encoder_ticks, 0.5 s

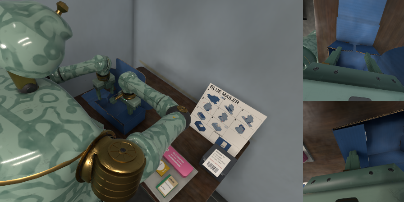R joints 79 11 -87 88 102 -109 124, 470 -2 816, 3 -2 -100, 20 98 -2, 0. L joints 55 30 -49 95 100 -131 -12, 506 191 807, -1 0 -100, 97 -26 -1, 71. Torso joints 273. Base. Camera -45 -363 1532, 64 31 -71, 50 -86 8
2946,2170,1063,3053,3214,808,3458,0,2671,2390,1485,3125,3184,557,1916,71,273,0,0,2048

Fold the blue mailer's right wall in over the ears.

2897,2107,969,3037,2985,807,3568,0,2655,2383,1489,3109,3161,573,1893,73,273,0,0,2048
